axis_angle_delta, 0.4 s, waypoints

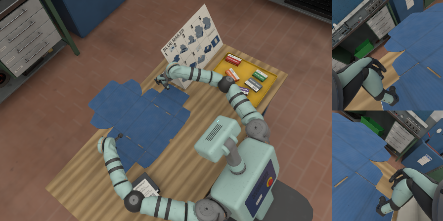R 750 -239 51, -10 17 -98, 99 -8 -11, 29, tips 13 11 91, 13 68 91, 6 36 62. L 765 210 52, -10 -16 -98, -99 -2 11, 29, tips 13 -11 91, 13 -67 92, 5 -37 63. Base. Camera 76 407 1423, 36 -34 -87, -80 -59 -10

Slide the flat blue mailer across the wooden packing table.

right position: 0.0 0.2 -1.7; gripper: 2.9; thumb: 0.0 0.0 0.0; index: 0.0 -0.1 0.1; middle: 0.0 0.0 0.0
left position: 0.0 0.1 -1.8; gripper: 2.9; thumb: 0.0 0.0 0.1; index: 0.0 0.0 0.0; middle: 0.0 0.0 0.0
base: 0.0 0.0 0.0
